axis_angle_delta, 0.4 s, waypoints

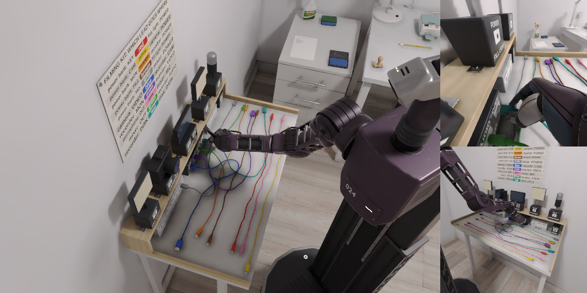R 179 -645 826, 42 -49 -76, -86 -48 -17, 2, tips 9 30 104, 13 52 105, 6 38 53, -8 35 48, -18 34 44. Base. Camera 661 236 2048, -32 -53 -78, -85 52 0

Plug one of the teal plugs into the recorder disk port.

position: 0.5 -0.2 0.2; rotation: 0.06 0.00 -1.00 2.3; gripper: 0.0; thumb: 0.8 2.7 -1.3; index: 0.5 -2.8 -1.5; middle: 0.0 0.0 0.0; ring: -0.1 0.1 -0.1; little: 0.0 0.1 -0.1
